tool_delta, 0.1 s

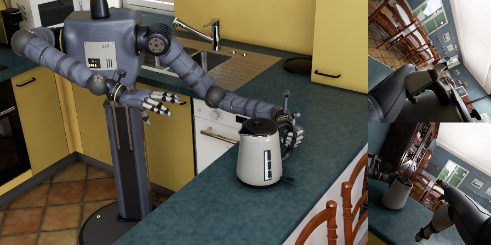R -122 779 1491, 56 82 -12, 74 -55 -39, 96, tips 15 -12 123, 27 143 97, 4 154 102, -13 107 122, -28 104 102. L 284 891 1499, -56 -12 -82, -82 -9 57, 0, tips 95 -63 79, 20 -34 75, 6 -34 71, -9 -32 66, -10 -22 78. Camera 1040, -3 48 88, 100 6 0

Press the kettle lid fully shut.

R500500499500500500500t500500500i501500501m500500500 L497500500500499499500t500500500i500500499m500500497r500499497l501500498
